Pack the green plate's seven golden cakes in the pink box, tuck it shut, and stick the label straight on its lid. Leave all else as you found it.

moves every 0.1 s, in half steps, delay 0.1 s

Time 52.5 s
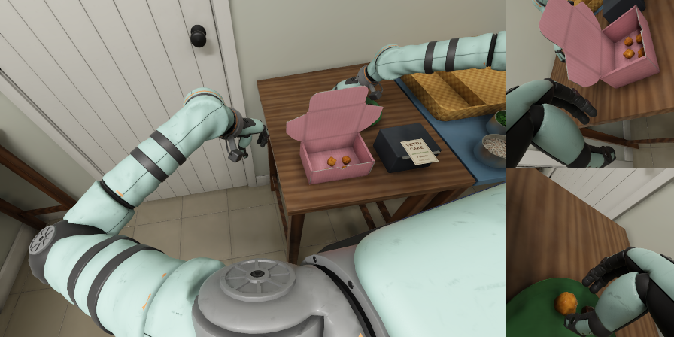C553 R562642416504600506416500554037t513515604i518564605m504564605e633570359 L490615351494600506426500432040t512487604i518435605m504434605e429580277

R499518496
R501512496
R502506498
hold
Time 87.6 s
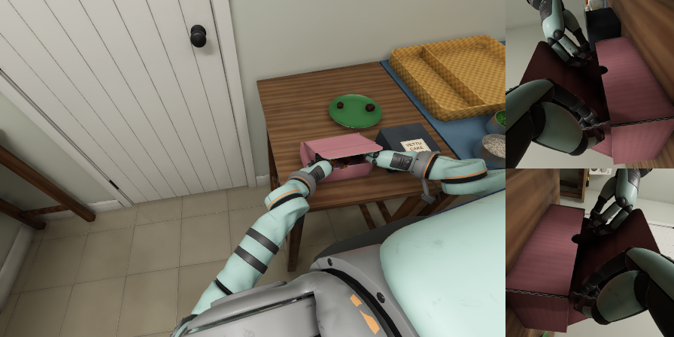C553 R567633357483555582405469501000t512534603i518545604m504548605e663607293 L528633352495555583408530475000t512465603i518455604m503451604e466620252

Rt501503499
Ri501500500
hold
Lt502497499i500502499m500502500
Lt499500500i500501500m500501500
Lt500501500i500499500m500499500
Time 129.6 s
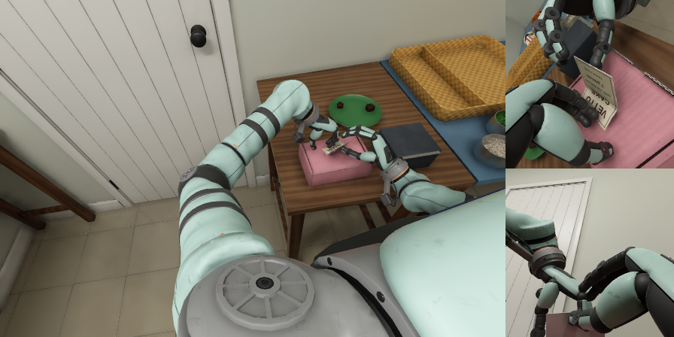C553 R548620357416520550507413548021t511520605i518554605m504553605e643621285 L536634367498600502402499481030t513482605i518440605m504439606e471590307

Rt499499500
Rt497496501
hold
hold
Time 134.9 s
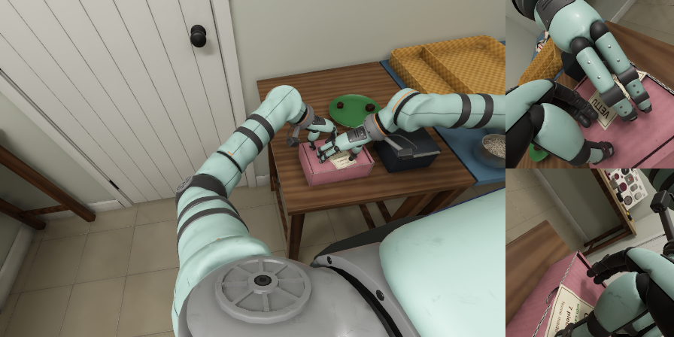C553 R544633354486598516401487493070t513498605i518581605m504581605e645591339 L536634367507600505402508481030t513482605i517439605m504440605e469593303

R498508500
R496506499 Lt499503500
R494506499t500501500
R492506500 Lt499504500
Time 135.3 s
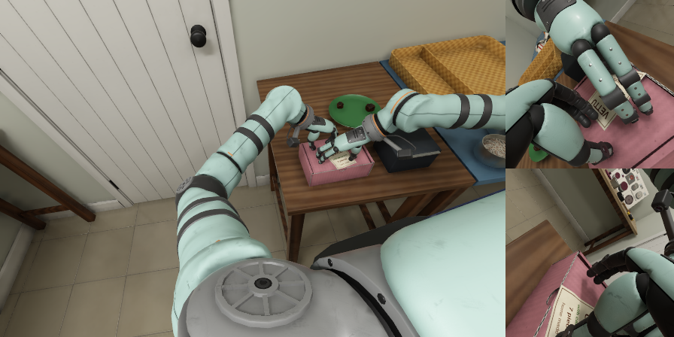C553 R544634354487598516401488493072t512496604i518581605m504581605e644591339 L536634367507600505402508481030t512482605i517439605m504440605e469593303

R490506500
R490504500t501505500 Lt499504500
R490504500t501508501
Rt501509501 Lt500503500
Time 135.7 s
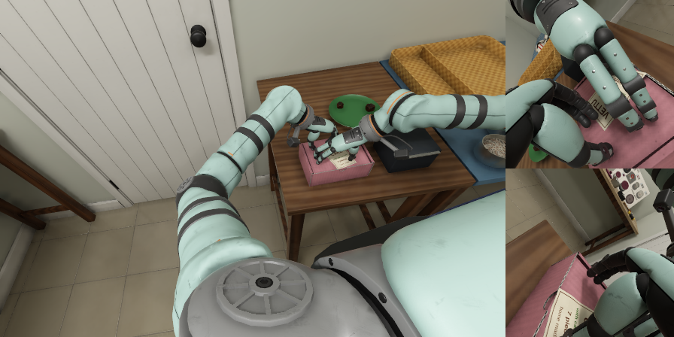C553 R542634354488598516401489493075t512493603i518581605m504581605e642592340 L536634367507600505402508481030t512482604i517439605m504440605e469593303

Rt501509501
Rt501509501
Rt501509501 Lt500503501
R498502498
R502496500t502509501
R504488499t501509501i500497500m500497500 L498502498
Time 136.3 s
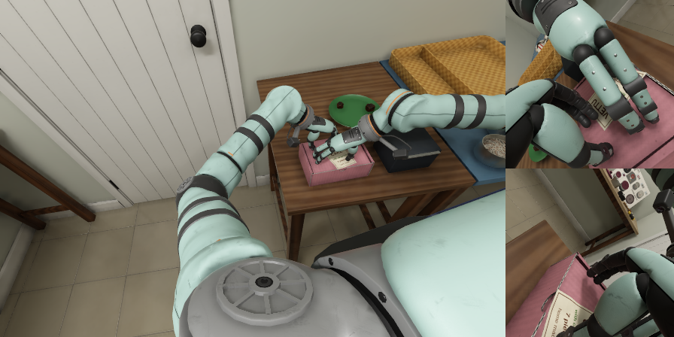C553 R542634354488598516401489493071t512497604i518581605m504581605e642592340 L536634367507600505402508481030t512482604i517439605m504440605e469593303

R502478500t500508500i500492500m500492500 L498492498
R501472496498502502500t500510500i500488500m500488500 L499482496t499507501i500496500m500496500
R504474489494512509500t500504500i500488500m500488500 L497478494t500510500i500491500m500490500
R507480482489520516500t500504500i500495500m500495500 L494480491t500512499i500486500m500486500
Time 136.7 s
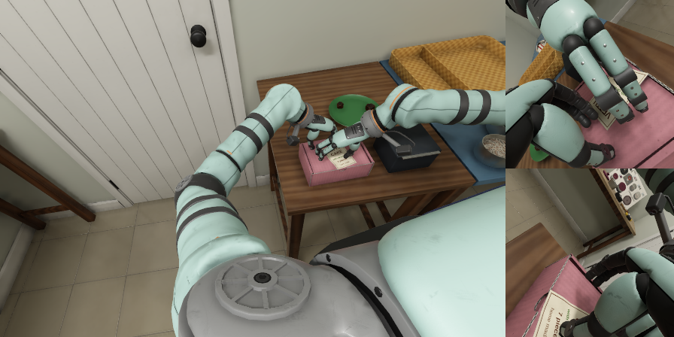C553 R543630355486598516401487494053t513508605i518574605m504574605e643590341 L536632367507600504402508481034t513485605i517439605m504439605e468593304

R510484478485524519500t500499500 L496480489500502498500t500512499i500486500m500486500
R509488474485526519500t500508499i500496499m500498499 L494482489
R509490472485526519500t500501500i500498500m500498500 L489488488501500494500m500495500
R511490471486526521500t500506500i500496500m500497500 L488492482500500490500
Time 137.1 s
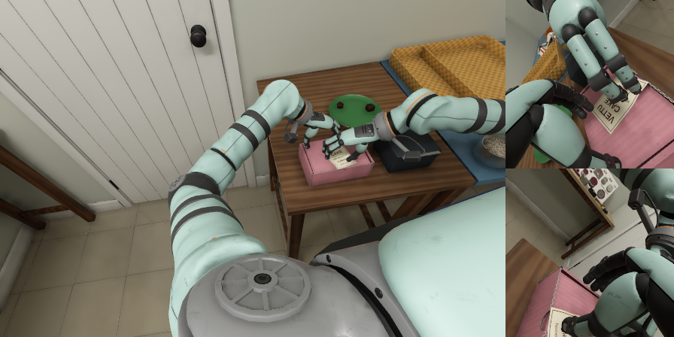C553 R544627350475596509404474513044t513512605i518567605m504568605e649595333 L535629366508600504402509481062t512498604i517423605m504423605e466591303

R511492471486526521500t500499500i500500501 L488496478502502487500
R510492469487526519500 L487500474503502483500
R510492469485524519500i500501500 L486504472502502481500
R509494472486524521500 L484504472500502482500
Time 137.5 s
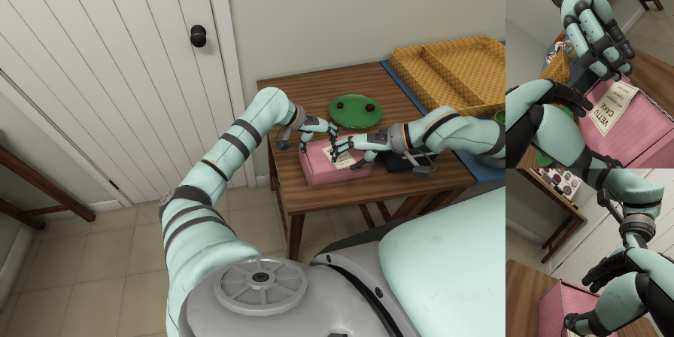C553 R546625344462592505414462535038t513514604i518565606m504565605e654604318 L532628362518598505403519482065t512500604i517422605m503422605e462595297

R508494476486526521500 L486504472500502482500
R508494478485526519500 L486506472502504481500
R505496485485526519500 L487508474502504481500
R503500495485526519500 L489510476501502484500
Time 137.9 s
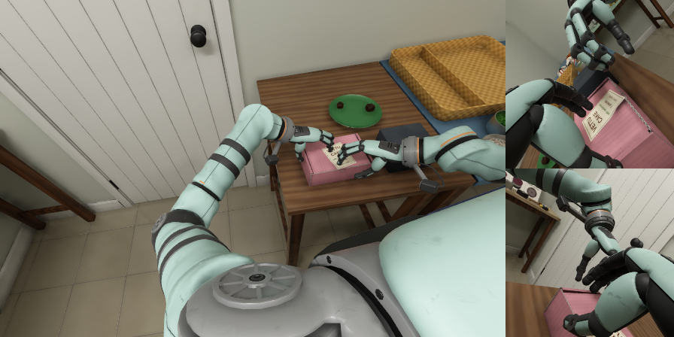C553 R548624338448585504430455555039t513513604i518566605m504565605e655611300 L530629356532594506407533485066t512500604i517422605m503422605e459601289

R500506510487526519500 L492516479502502487500
R496512523488526521500 L495522487500502492500
R499516527486526521500 L497524494499500496500
R501520526485526519500 L500524498
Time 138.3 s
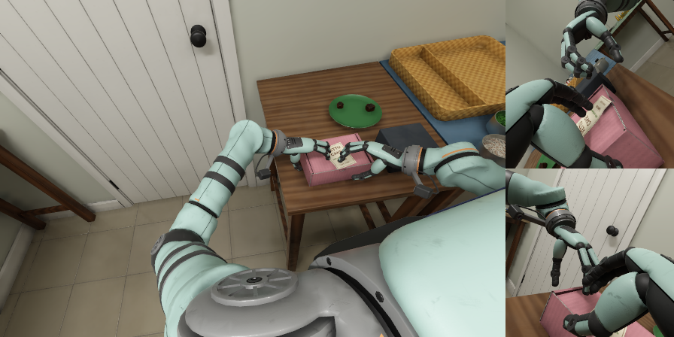C553 R547625341436577507450452572039t513513604i518566605m504565605e650617286 L528633352542591506410542486066t512500604i517422605m503422605e459605283

R503522526485526519500 L502522498
R504522522485524519500 L500518498
R502524522489520516500 L500512498
R499522525494516511500 L502508498
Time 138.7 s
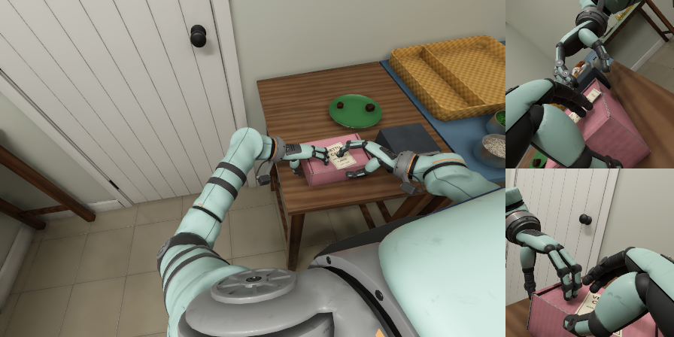C553 R548630347427567511473456585039t513513604i518566605m504565605e642621275 L528639352542590506411543486066t512500604i517422605m503422605e461607282

R498514521497508505500 L500508498
R498508511 L500510498
R501502504
hold
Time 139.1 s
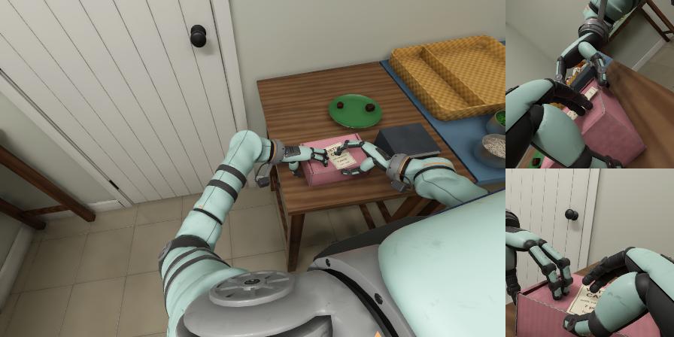C553 R547634351424564514481457588039t513513604i518566605m504565605e638622274 L527640352543590507411544486067t512500604i517421605m504419604e461607281

L504506499m500503502
Li501501501m500504502
Lm500504502
Lm500504502
Lm500505501
R504498501 Li500501500
Lm499505501
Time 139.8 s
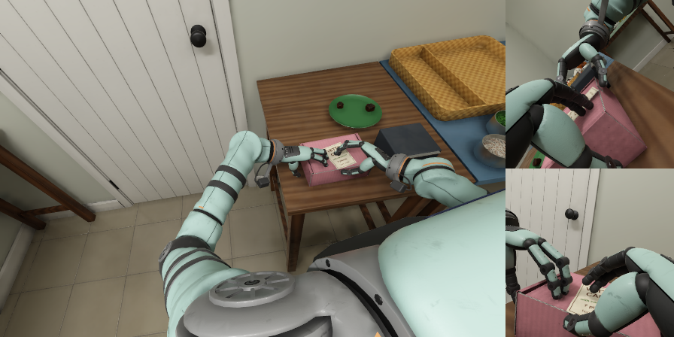C553 R547634351424564514481457588039t513513604i518566605m504565605e638622274 L527640352544590507411544486067t512500604i518421606m504420605e461608281

Lm499505502
Lm499505502
Lm499506502
R500498502
R497500505 Li499501500m500506501
R495500507
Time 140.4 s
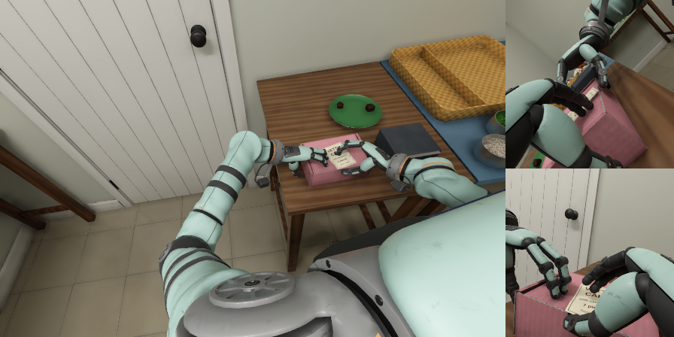C553 R547634352424564514481457588039t513513604i518566605m504565605e638622275 L527639352544590507411544486067t512500604i518422606m503420605e461608281

R498498509 Li499500500m500506501
R501496506
R501494504 Li500499500
R500490502 Lm500507501
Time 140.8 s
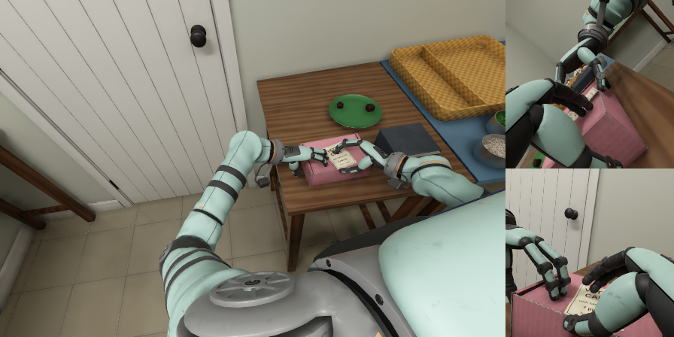C553 R547634353424564514481457588040t513513604i518566605m504565605e637623276 L527639352544590507412545486067t512500604i517422606m503420605e461608281

R500488502
R500486502
R500486502
R499488504
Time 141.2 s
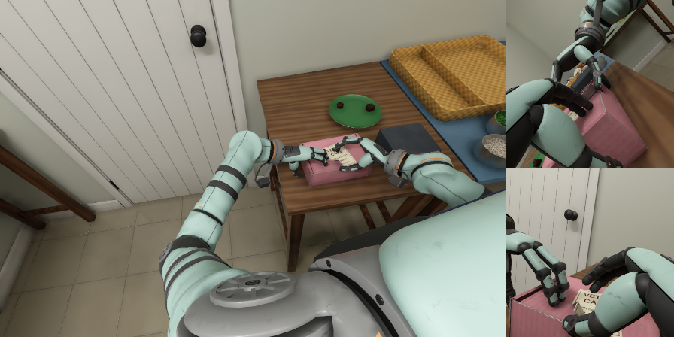C553 R546632354424564514481457588040t513513604i518566605m504565605e637623277 L528639352544590507412545486067t512500604i517421606m504420605e461608281

R499488506
R499490504
R499492504
R499492504 Lm500508501
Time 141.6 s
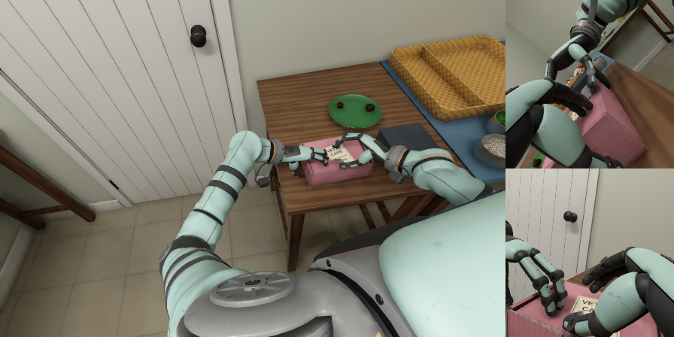C553 R546630355424564514481457588040t513513604i518566605m504565605e636623278 L528639352544590507412545486067t512500604i517421606m504420605e461608281

hold
hold
hold
R502498500500506500500 Lm500508500
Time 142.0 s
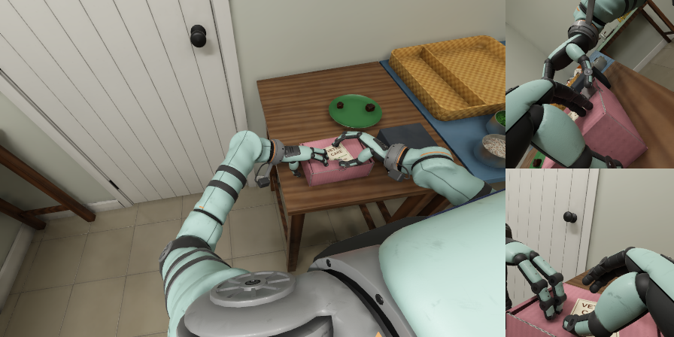C553 R546629355424564514481457588040t513513604i518566605m504565605e636623278 L528639352544590507412545486067t512500604i517421606m504421605e461608281

R504500497502512500500
R506500497504518497500
R504500497503524495500 Lm499508501
R504502497503528495500
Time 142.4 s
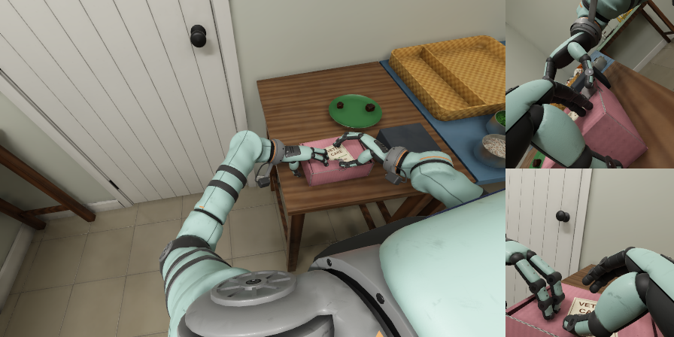C553 R546629355426564522488456589040t513513604i518566605m504565605e630624271 L528640352544590507411544486067t512500604i517421606m504421605e462608281

R506502497505530495500e427492431
R504500499503520495500e477496474 Lm500509501
Re531504522
Re558504546
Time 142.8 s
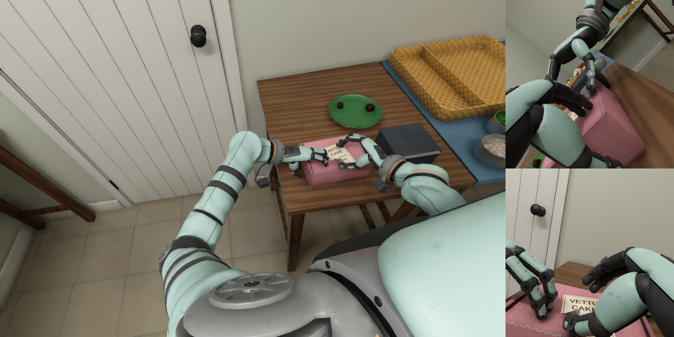C553 R547630355435566537503454589040t513513604i518566605m504565605e618624259 L527640351544590507411544486067t512500604i517421605m503420605e462608281

Re562502555
Re563498563
Ri500499500e561494570 Lm500509501
R502500498500508500500t500503500i500498500e525498532
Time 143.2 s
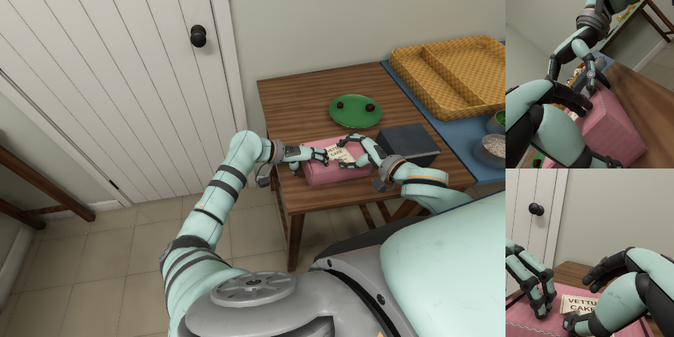C553 R547630355435566537504454589040t513513604i518566605m504565605e631624271 L528639352544590507411544486067t512500604i517421605m503421605e462608281

R503502495504524497500t500508499i500495499m500498499e473506475 Lm500510501
R503502493505534495500t500501500i500499500m499500500e450508455
R501502494505536493500t500505500i500496500m500498500e451506467
R501504494505536493500t500500501i500498501e455504480
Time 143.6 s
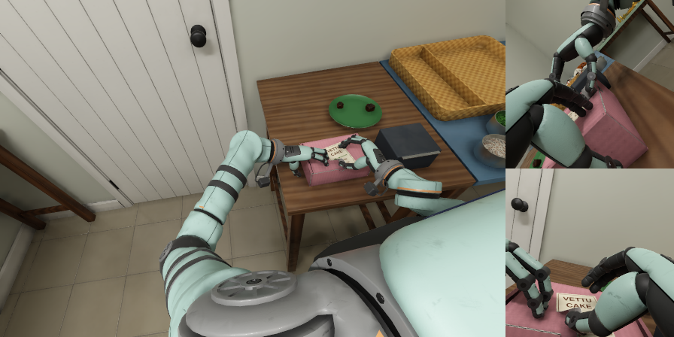C553 R548631355443567548516452586033t513517604i518562605m504564605e629624270 L528639352544590507411545486067t512500604i517421605m503421605e461608281

R501504494505536495500t500503500i500496500m500496500e457504490
R499502494505534495500t499503500i500497500m500496500e456504496
R497502496503532495500m500496501e455504501
R497500496501524496500t500501500i500498500m500500501e479506527
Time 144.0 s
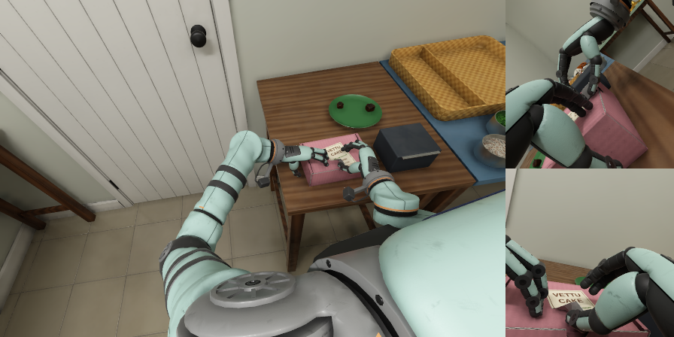C553 R549632354461567564537448577028t513519604i518559605m504561605e619625268 L528639352544590507411544486067t512500604i517421605m503421605e461608281

Rt501507499i500494499m500499500e517506564
Rt501513497i500491498m500496498e535504585
Rt500499500i500501500m500498500e535498593 Lm500511500
R502498502500500500500t499495501m500499500e528492592
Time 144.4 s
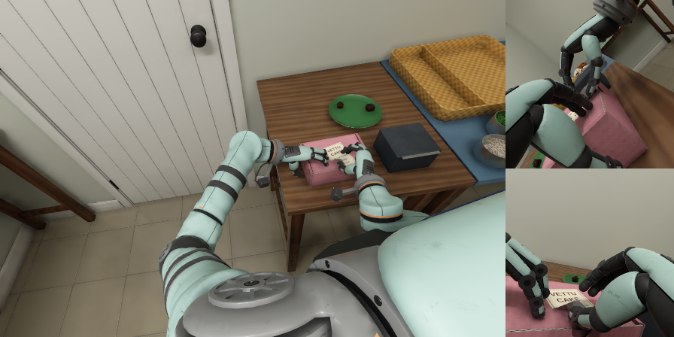C553 R548632354470566568544446572018t513525604i518553605m504559605e620626279 L528639352544590507411544486067t512500604i517421605m503421605e462608281

R500498500500504500500t499495502i500503501m500498501e510492571
R498500498502512498500t500502500i500497500m500499500e483500526
R497500496501516496500t500501500i500499500
R497500496502512498500m500499500
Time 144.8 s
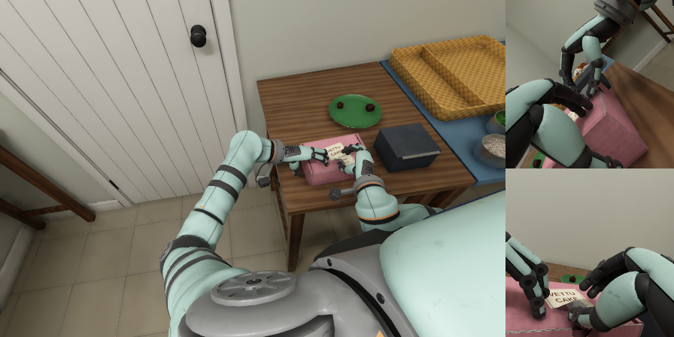C553 R548633354473566570546445570020t513523605i518555605m504557605e622625293 L528639352544590507411545487066t512500604i517421605m504421605e461608281

R500498498502508498500
hold
hold
R500500498497500507500t500501500i500499500m500498500
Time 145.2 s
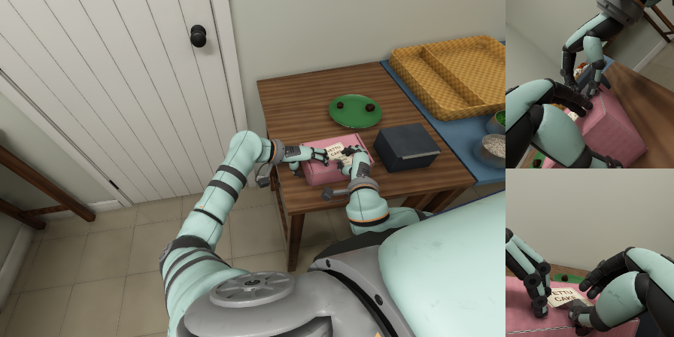C553 R548633353479566572550444566019t513524604i518555605m504556605e618626291 L528639352544590507411545486067t512500604i517421605m503421605e462608281

R500502498494500513500t500503500i500498500m500499500
R500502498495500515500t500508498i500495499m500497499
R500502498495500515500t501510497i500493498m500497498
R500502498492500514500t501513496i499491497m500495498
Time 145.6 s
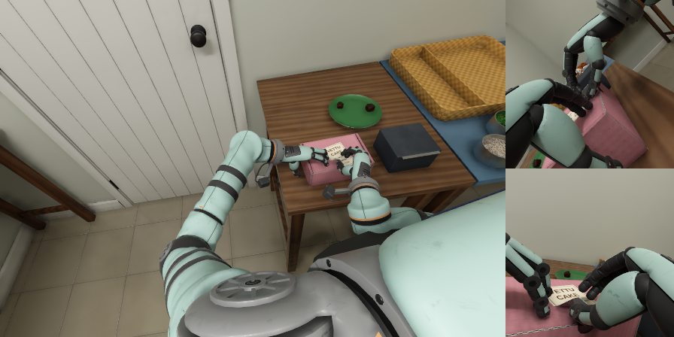C553 R548633353474566571554450567014t513527604i518553605m504554605e618626289 L528639352544590507411544486067t512500604i517421605m503421605e461608281

R500502498494500511500t501507498i499495499m500497499
R499500496498500509500t500506498i500496499m500498500
hold
Rt499501500i500498500
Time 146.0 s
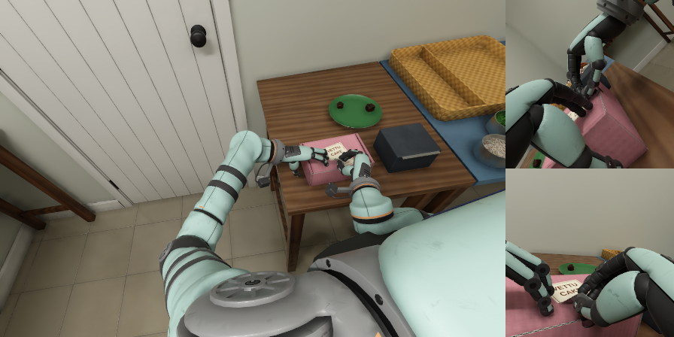C553 R547634352468566568558457569002t514534602i517548604m504550603e619626288 L528639352544590507411544486067t512500604i517421605m503421605e462608281

Rt499499501i500499500m500500501 Lm500511501
hold
Rt499501500m500499501
Ri500498500
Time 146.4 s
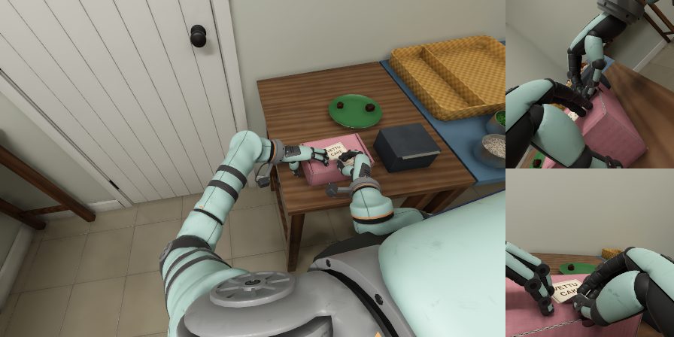C553 R547634352468566568559457569003t514533603i518548604m504550604e619626288 L528639352544590507411545486067t512500604i517421605m503421605e461608281

Rm500498500
Rt499502499
Rt499503499i500497499
R500498500500498500500t499504499m500499499
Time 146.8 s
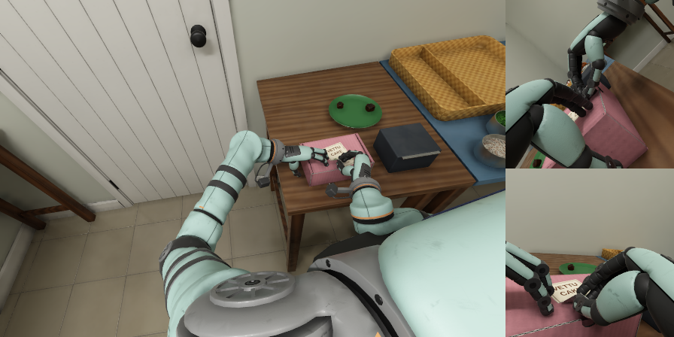C553 R547634352468566568558457569002t514534603i518548605m504548605e619626288 L528639352544590507412545486067t512500604i517421605m503421605e461608281

R498498502502494498500
R499496504505488493500t499505499i500497499e520496529
R497492505508480490500t500507498i500495499m500499500
R495490507508474486500t501509497i500495498m500498500 Lm501511500
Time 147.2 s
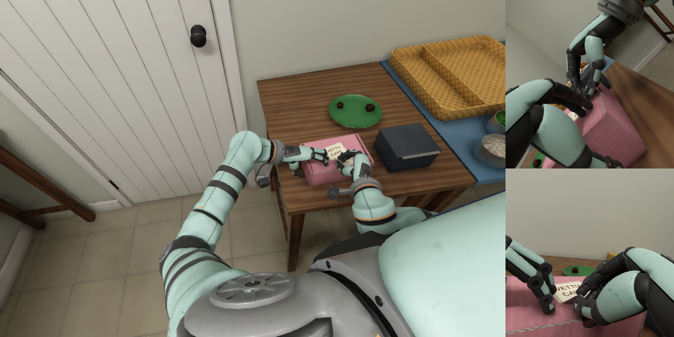C553 R546634352466565567552454572001t512533603i518547604m504547604e621626290 L528639352544590507412545486067t512500604i517421605m503421605e461608281

R495490507506474480500t502512495i499494497m500498499
R495490505506474478500t503514494i499493497m500498499
R496490503505472483500t503516493i499492497m500498499 Lm500511500
R498488502506470489500t503516493m500498499e543472553
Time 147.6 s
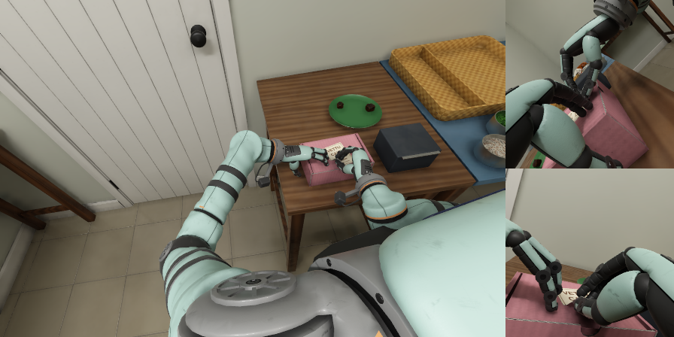C553 R545633353462568563530444578000t512534603i517546604m504545603e628623299 L528639352544590507412545486066t512500604i517421605m504421605e461608281

R500488502507468496500t504517492i500491496m500498499e548466558
R502488502506468501500t505517493m500498500e552462555
R503486504505468505500t504515494i500493497
R501486504505468507500
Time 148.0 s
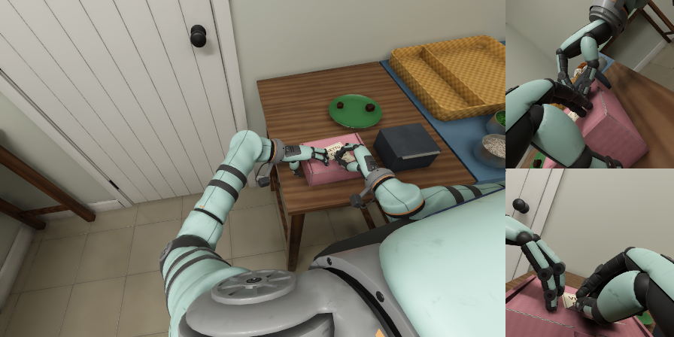C553 R545632354450566556509440579000t512535603i517543603m504544603e638617311 L528639352544589507412545486066t512500604i517421605m504422605e461608281

R500488502505474505500i499494498m500497499
R502490502503482504500t502516493 Lm499510501
R504492497500490502500t503516493i499494497
Ri500493497
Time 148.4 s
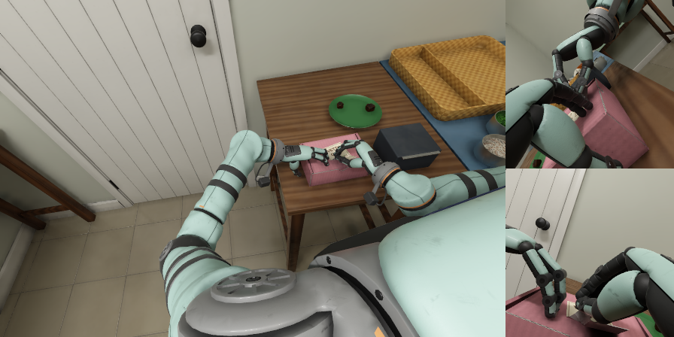C553 R545630355438562548498438578000t512536603i517542603m503544604e646609318 L528639352544590507411544487066t512500604i517421605m504421605e461608281

hold
R502500500t503512495i500493498
Rt503513494i499493497
R502498500t502507497i499497498m500499499
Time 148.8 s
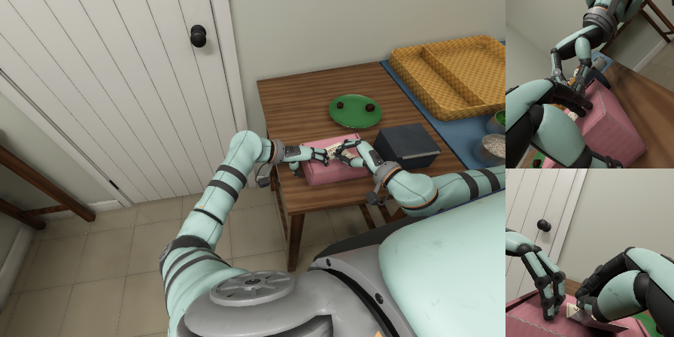C553 R545630354438562548498438578000t512537602i518543604m503545604e646608319 L528639352544590507411544487067t512500604i517421605m503421605e461608281

R502496502t501495500i500505500m500505500
R503498504498500500500t501488502i501511501m500509501
R501500504496498499500t501487502m500510502
R501500504495498497500t501487502m500506501
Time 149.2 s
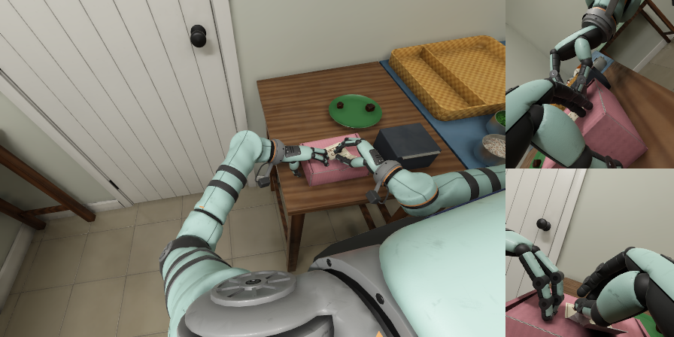C553 R545630355438563547497439579007t512531603i517550604m503551604e647608319 L528639352544590507411544487067t512500604i517421605m503421605e461608281

R501502506493498493500t500491501i500503501
R498502509490494492500t499493501
R496504509490492492500 Lm501511500
R494504509490488490500e500474533
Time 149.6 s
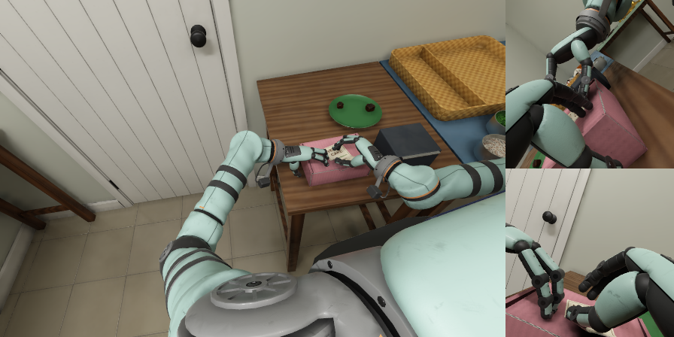C553 R545630356439568541492444582021t515521605i518555605m503555605e647606322 L528639351544590507411544486067t512500604i517421605m503421605e462608281

R494504509487484488500t496499500e504464542
R494506509484478491500t495500500
R494506509484476493500t495501500
R497506507484476499500t494502500
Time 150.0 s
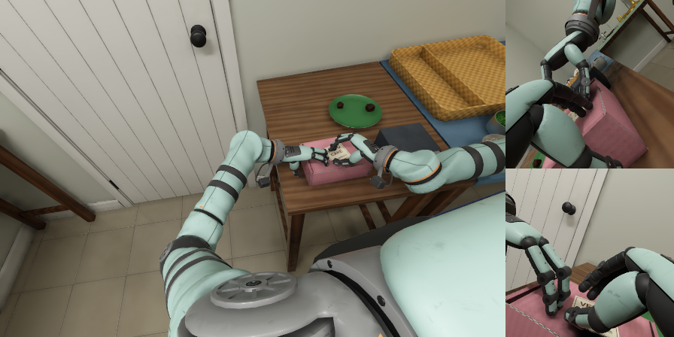C553 R543631357440576525477454586022t516520605i518555606m503555605e648599329 L528639352544590507411544486067t512500604i517421605m503421605e462608281

R499508504483478507500t494503499
R501508504486484511500t494504499
R501506506490490512500t493504499
R501506506495494507500t493504499
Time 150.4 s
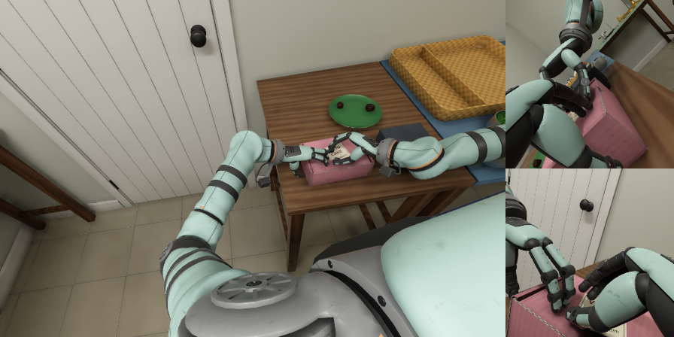C553 R543632356433574507467462586021t515521605i518555606m503555605e651592334 L528639352544590507411544486066t512500604i517421605m503421605e462608281

Rt493504499
Rt492504499
hold
hold
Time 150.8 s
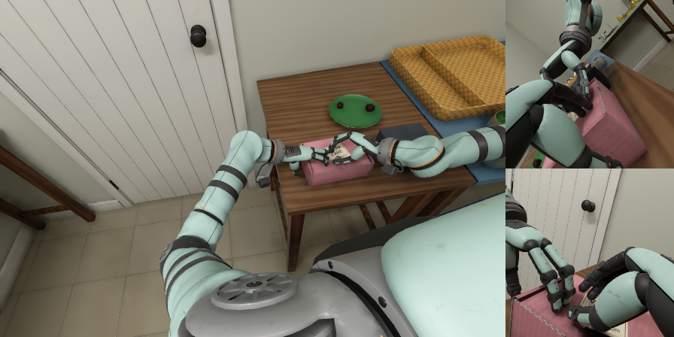C553 R543632356432573505466463586018t514524604i518555606m503555605e652591334 L528639352544590507411544486067t512500604i517421605m503421605e462608281

R499500504504500499500t493503499
R497496505506502499500
R495494505512502500500 Lm501510501
R495494507518502500500t496501500
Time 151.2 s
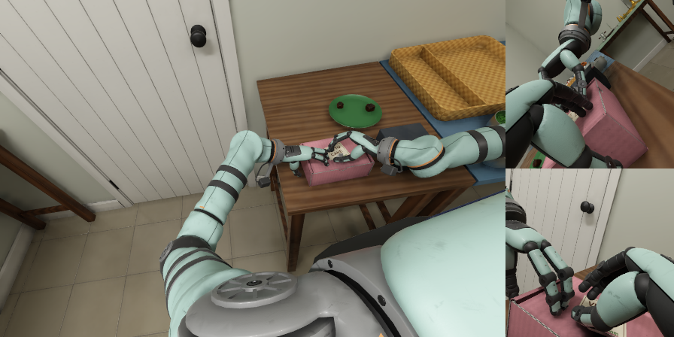C553 R543631357433574508467460586016t510526604i518555606m503555605e652592334 L528639352544590507411544486066t512500604i517421605m504421605e462608281

R495494507523504502500t497500500e492518491
R496496509525504501500t498500500
R496498509523504502500t499499500
R495500507521506502500t500498500
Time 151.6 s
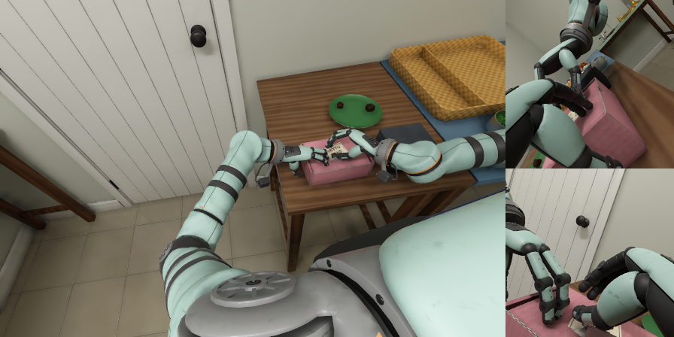C553 R542630359433571522469447579015t510527604i518555606m503555605e651595332 L528639352544590507411544486067t512500604i517421605m504421605e461608281

R495500507519504502500
R497502505515502501500t500496501
R498506502511502502500t499495501
R500508502507502503500t499494501 Lm500511500
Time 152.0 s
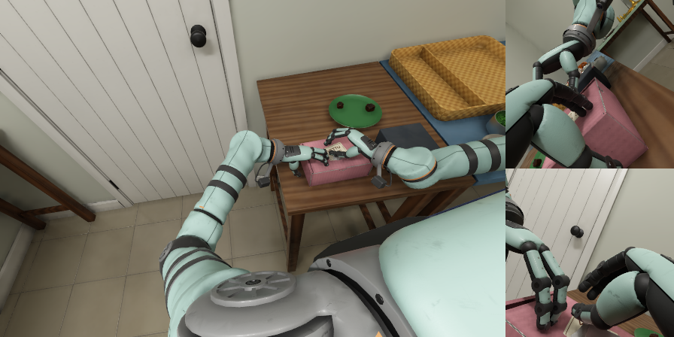C553 R541629360434568532471438573014t512528604i518555606m503555605e649598330 L528639352544590507412544486067t512500604i517421605m504421605e461608281

R502506500504500501500t499493501
Rt497492501
Rt495490501
Rt494490501 Lm500513500
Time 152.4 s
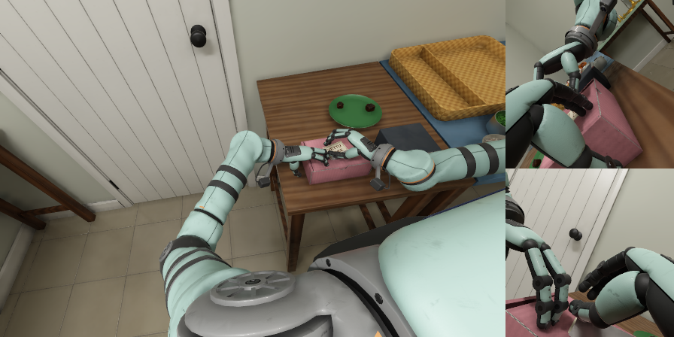C553 R541630360433566533472436571014t516528604i518554606m503555605e649600328 L528640352544590507411544486067t512500604i517421605m504420605e462608281

R502504500t493490501
R504504499496500503500t493490501 L500510498
R508504498495500505500t492490501
R510504498493500504500t492489501
R512504498490498500500 L500510498m500514499
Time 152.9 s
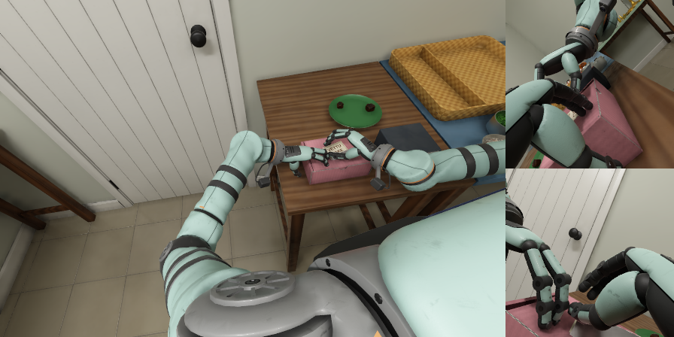C553 R541630360432565532473437573016t515526604i518554606m503555605e649600328 L528640352544590507411545486067t512500604i517421605m504420605e462608281

R514506499488496500500t491489501
R514506499486496501500t490489501e512480510 Lm500515499
R512508500482494502500t489487501 Li501501500
R512512500480492504500t489486501
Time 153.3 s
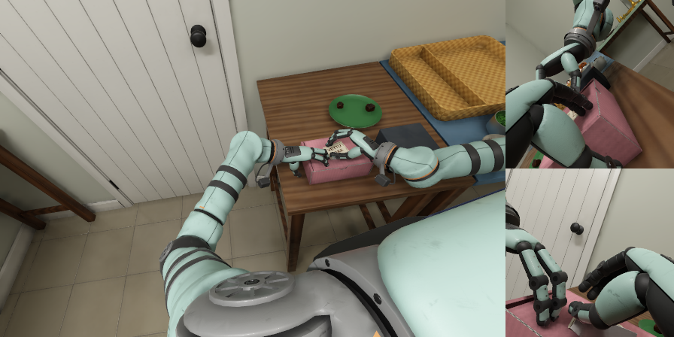C553 R542630360430567525473443577015t515527604i518554606m503555605e651597329 L528640352544590507411545487067t512500604i517421605m504420605e462608281

R512512500478492504500t488485501 Lm500516500
R512510500480494504500 Li500501500
R510506500488496502500t487484501
Rt487484500
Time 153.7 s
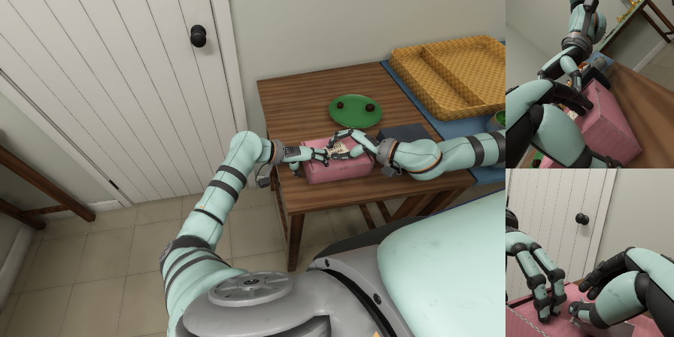C553 R543632360427567511470454584015t515527604i518554606m503555605e653594331 L528640352544589507412545487067t512500604i518421605m504419605e462608281

R508506498498500498500t487484500 Lm500517499
Rt488491499 Li500501500
Rt489497499 Lm501517499
Rt489499499 Lm501518499
